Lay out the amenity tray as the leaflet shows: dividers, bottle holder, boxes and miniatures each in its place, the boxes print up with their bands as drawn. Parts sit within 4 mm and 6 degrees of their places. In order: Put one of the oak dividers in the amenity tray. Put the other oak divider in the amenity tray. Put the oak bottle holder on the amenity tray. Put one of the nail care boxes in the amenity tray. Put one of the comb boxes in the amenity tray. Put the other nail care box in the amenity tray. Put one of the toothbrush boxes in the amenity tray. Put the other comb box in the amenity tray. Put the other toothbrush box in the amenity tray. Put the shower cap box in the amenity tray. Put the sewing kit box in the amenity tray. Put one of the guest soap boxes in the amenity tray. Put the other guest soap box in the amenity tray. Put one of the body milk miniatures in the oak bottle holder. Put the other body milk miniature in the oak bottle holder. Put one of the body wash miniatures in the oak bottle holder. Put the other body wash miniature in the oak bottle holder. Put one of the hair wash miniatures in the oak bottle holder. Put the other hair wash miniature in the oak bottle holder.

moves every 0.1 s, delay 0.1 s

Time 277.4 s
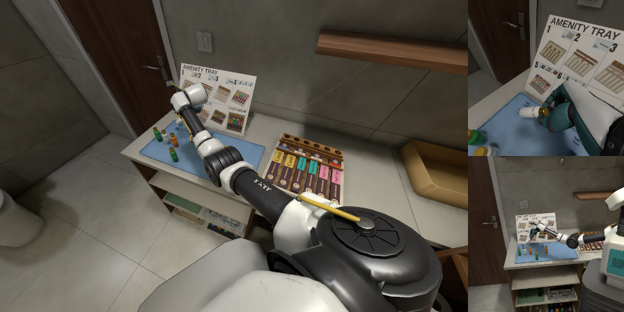C549 R446614417456590506512500599007t516531624i515561626m506543570r490541561l479539556e495588316 E468547

R526497486498500482500
R528497485498500480500
R529498485498500480500
R529498486498500480500
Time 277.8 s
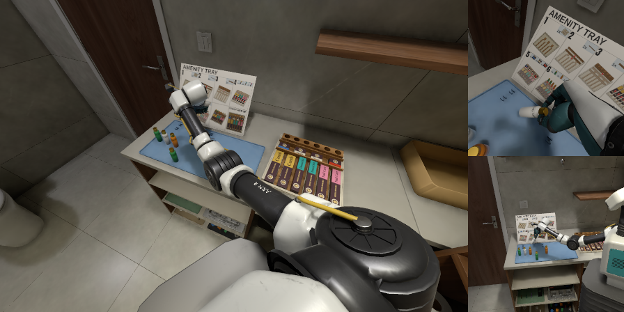C549 R458614411480598503512499599007t515531624i515561626m506543570r490541561l479539556e495591315 E468547

R529497486498500479500
R528498485498500479500
R528498485498500479500
R528498485498500480500
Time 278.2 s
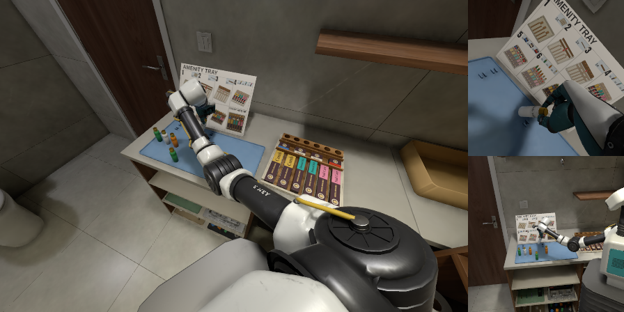C549 R470614406509600501512498599007t516531624i515561626m506543570r490541561l479539556e495593313 E468547

R528498486498500481500
R526499487498500482500
R520499490498500486500
R513499493499500490500
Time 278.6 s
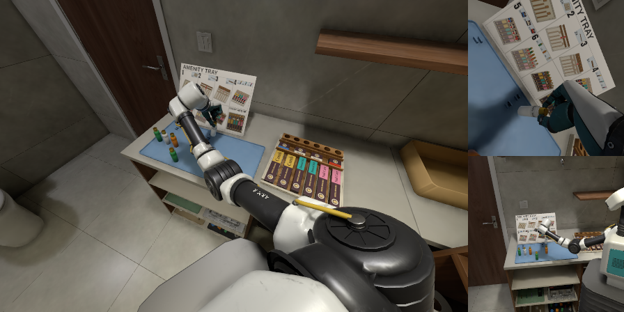C549 R481614401532595498511498599007t516531624i515561626m506543570r490541561l479539556e495596311 E468547

R507504495
R502507497
R500507499
R500504499
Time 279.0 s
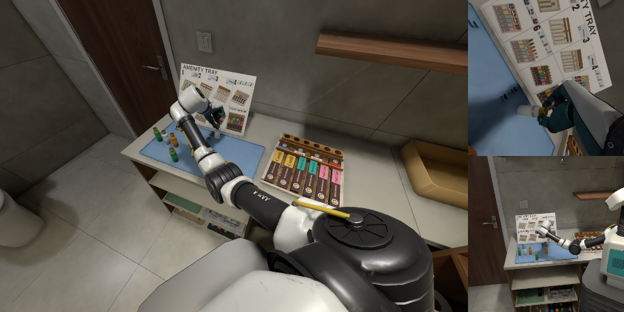C549 R483616401536593498511498599007t516531624i515561626m506543570r490541561l479539556e496598310 E468547

hold
hold
hold
R499498499499500497500
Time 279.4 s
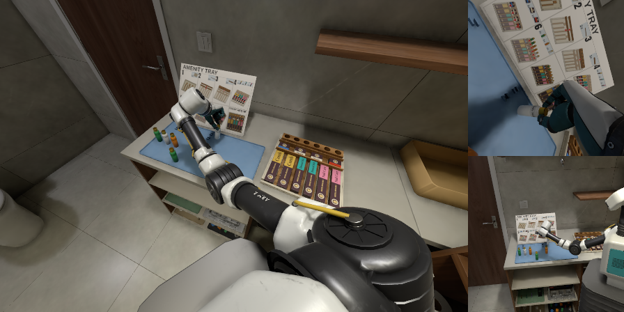C549 R483617401536593498511498599007t516531624i515561626m506543570r490541561l479539556e496598309 E468547

R498498499499500493500
R498498499499500491500
R498499499499500491500
R499505499499501493500
